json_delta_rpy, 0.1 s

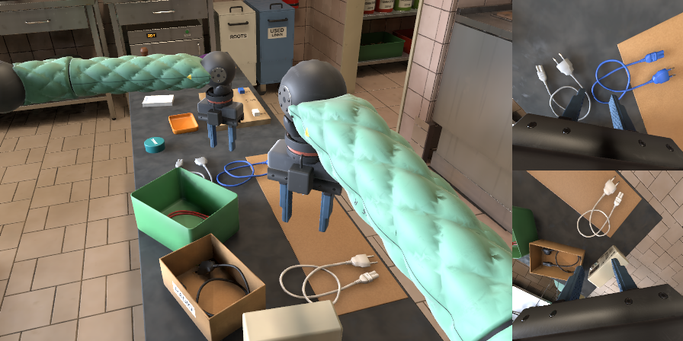R 590 -390 221, 0 0 -100, 9 -100 0, 50. L 923 -7 91, 0 1 -100, 13 -99 -1, 44. Camera 103 -584 645, 73 42 -54, 49 -87 -2

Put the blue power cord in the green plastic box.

{"right": {"position": {"x": 0.6, "y": 0.2, "z": -0.3}}, "left": {"position": {"x": 0.4, "y": -0.3, "z": -18.1}}}
